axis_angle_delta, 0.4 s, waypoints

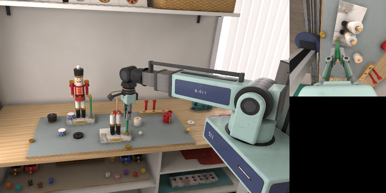R 400 -452 147, 1 0 -100, 25 -97 0, 10. Base. Camera 585 594 705, -23 -89 -38, -97 23 6

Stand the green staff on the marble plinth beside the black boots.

position: 0.0 0.0 -0.6; gripper: 0.0
